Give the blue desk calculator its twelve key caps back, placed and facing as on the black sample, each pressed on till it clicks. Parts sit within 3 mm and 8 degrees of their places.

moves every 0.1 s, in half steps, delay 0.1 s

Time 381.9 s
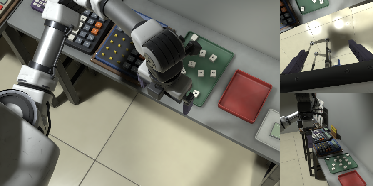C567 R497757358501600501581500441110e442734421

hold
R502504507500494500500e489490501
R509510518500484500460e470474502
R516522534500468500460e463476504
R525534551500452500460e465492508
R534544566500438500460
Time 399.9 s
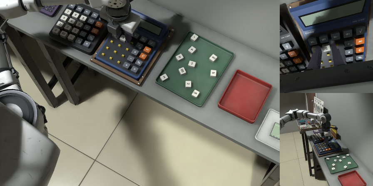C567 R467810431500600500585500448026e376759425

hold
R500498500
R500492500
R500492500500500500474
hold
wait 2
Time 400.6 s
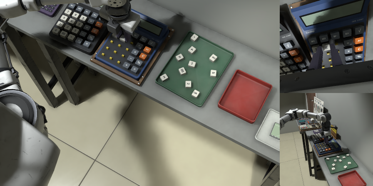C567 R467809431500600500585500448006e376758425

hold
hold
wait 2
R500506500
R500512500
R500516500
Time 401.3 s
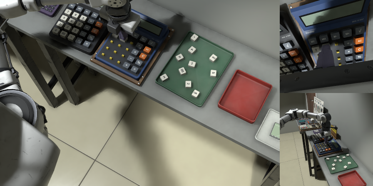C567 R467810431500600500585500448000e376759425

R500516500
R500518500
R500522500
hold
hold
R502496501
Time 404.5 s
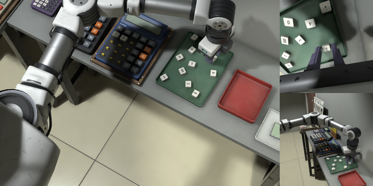C567 R534815414500600500567500574027e444755425

hold
hold
R500500500500500500473
hold
hold
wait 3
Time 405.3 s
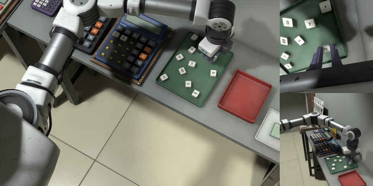C567 R534816415500600500567500574019e444755425

R500492500
R500480500
R487462503500508500500
R468446508500520500500
R443438513498536499500
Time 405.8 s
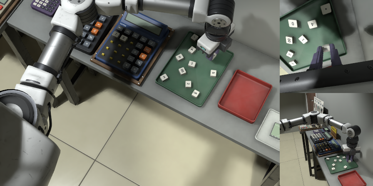C567 R531808415500600500572500570019e441751425

R419444517498552499500
R401454520499564502500
R393466521499570502500
R390478524499572502500e392504513
R387488525499572502500e391514507
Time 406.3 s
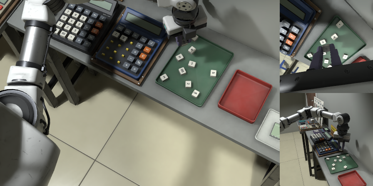C567 R506797421500600500598500520019e416748430

R387494525499572502500
R387500525499574502500
R397508522500568500500
R412512519500556500500
R436516512499540502500
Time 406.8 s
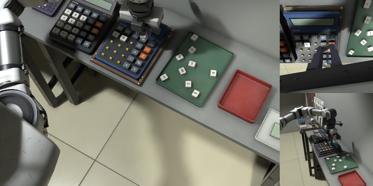C567 R478798427500600501591500460019e388753428

R461516507499526502500
R482514503
R493506502500504500500
hold
hold
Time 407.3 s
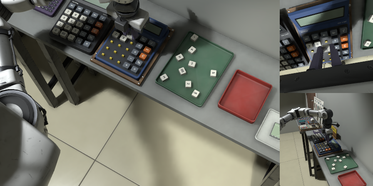C567 R473800428500600500586500449019e383755427

hold
R500522500500502500500
R500540500
R499542502
R498534499
R500522500
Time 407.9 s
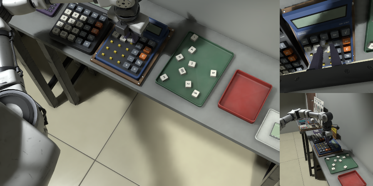C567 R473807428500600500585500448019e382759427

R500514500
hold
hold
hold
R500500500500500500510
R500500500500500500507
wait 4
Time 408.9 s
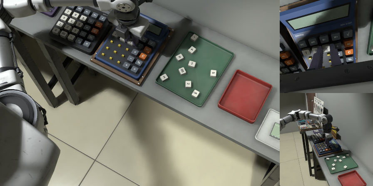C567 R473810428500600500585500448019e382760427

hold
hold
R500498500
R501494498
R501492498500500500474
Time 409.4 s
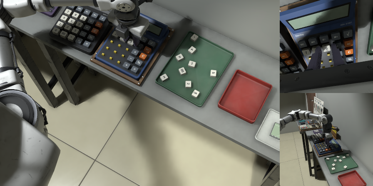C567 R473809428500600500585500448026e382759427

hold
hold
hold
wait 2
R500508500
R500514500
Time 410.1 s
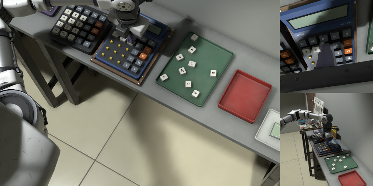C567 R473809428500600500585500448000e382759427

R500516500
R500514500
R500520500
R500522500
R500522500
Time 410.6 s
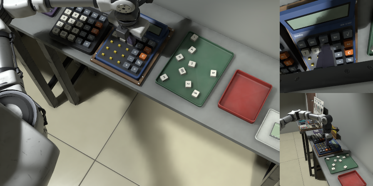C567 R473811428500600501585500448000e382760427

hold
hold
R500498500
R506476499499502502524
R528456497500504500500
R555450493500506500500
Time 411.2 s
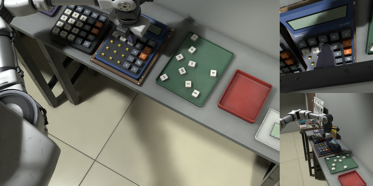C567 R475806427500600500585500447000e385757428

R580464490500510500500
R597478488500512500500
R605490487500514500500
R605504487500514500500
R605520487500512500500e605512500
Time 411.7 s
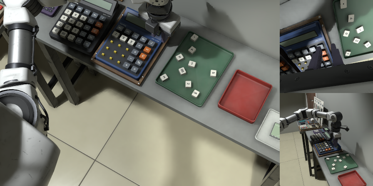C567 R500801424499600500578500438024e410753431

R600532488501510498500
R577542490501510498500
R553546494
R530540498501504498500
R513528497
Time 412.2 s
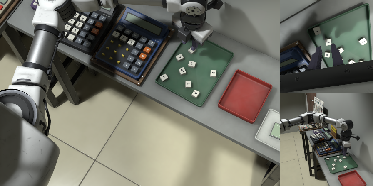C567 R518811422499600500574501432024e428758430

R503514500
hold
hold
hold
R500508500
R503516500
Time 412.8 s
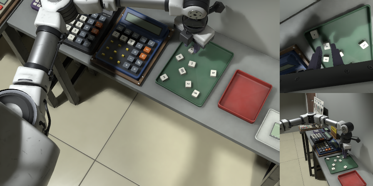C567 R518813422500600500573500432024e428759430

R503518500
R502514501
R500508500
hold
hold
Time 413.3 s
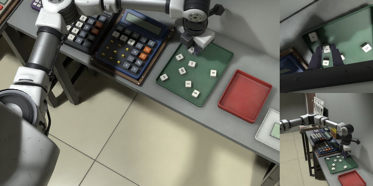C567 R519816422500600500573500432024e428761429

hold
R500500500500500500476
hold
hold
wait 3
R500492500
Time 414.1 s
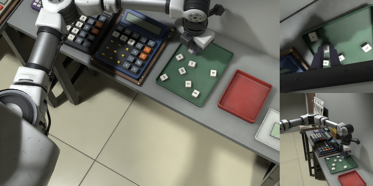C567 R519816422500600500573500432016e428761429

R500478500
R487460503500490500500
R468446505500472500500
R442440507500454500500
R424446508497438500500
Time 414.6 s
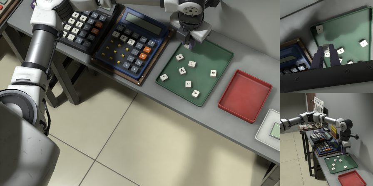C567 R512805423500600501585500447016e422755430

R414458510499428502500
R410470512499426502500
R409478511499424502500e413492496
R409484511500424500500
R410492510499426502500
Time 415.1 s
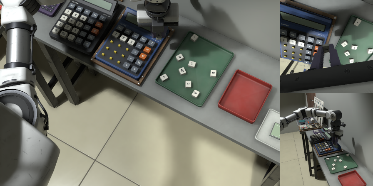C567 R489797426501600500599499512016e399751430

R412496511499426502500
R412500511499424502500
R409504511502424501500
R417508510502432501500
R430510507499442502500
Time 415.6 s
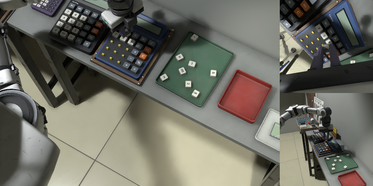C567 R465798429501600501570499571016e375749423

R448512507499456502500
R468514505500472500500
R483512502500486500500
hold
hold
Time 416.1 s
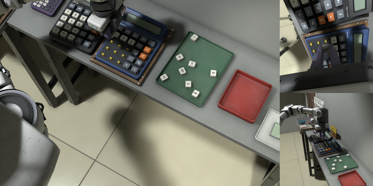C567 R457800430500600500551500586016e367750420

hold
R498522499
R497540500
R497544500
R498534499
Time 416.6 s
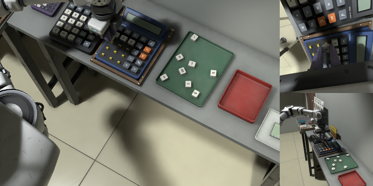C567 R457807430500600500551500586016e367753420

R501522498
R500512500
R500506500
hold
hold
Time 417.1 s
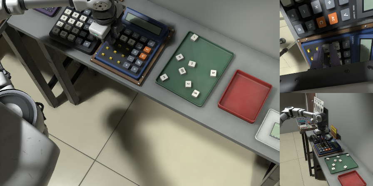C567 R457810429500600500551500586016e367755420

hold
R500500500500500500510
R500500500500500500507
hold
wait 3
R500498500
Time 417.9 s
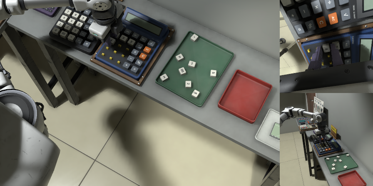C567 R457810429500600500551500586023e367755420

R502492501
R503490500500500500477
hold
hold
hold
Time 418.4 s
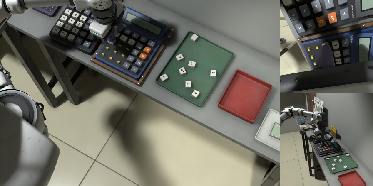C567 R457809429500600500551500586000e367754420

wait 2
R500508500
R500514500
R500516500
R500514500
R500520500
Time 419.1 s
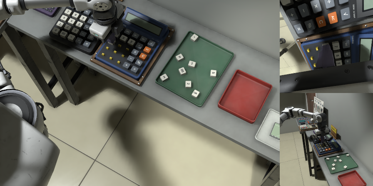C567 R457810429501600500551499586000e367755420

R500522500
R500522500
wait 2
R500498500
R507476498499498502527
R536460488500494500500e536484516
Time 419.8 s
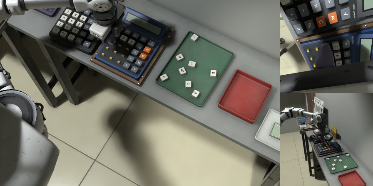C567 R457810429500600500551500586000e367754420

R567456474500490500500
R595466466500488500500
R607476463500484500500
R612484460500484500500
R612492460500484500500
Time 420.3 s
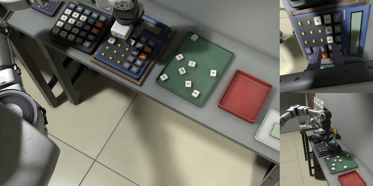C567 R479801422500600500541500591027e391748428

R614498458500484500500
R614504458500484500500
R612508460501484498500
R611514461501484498500
R611520461501484498500
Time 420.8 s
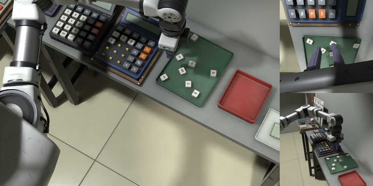C567 R508801411500600500527500596027e423746429

R608530462500484500500
R590536468500488500500
R566540476501490498500
R537536486
R517528495
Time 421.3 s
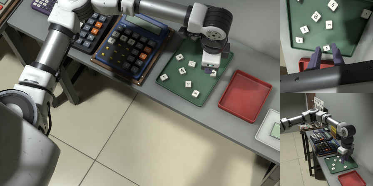C567 R532810402499600500516500599027e444750424

R504516501
hold
R500500500500500500500
R500500500
R500502500
R498508499
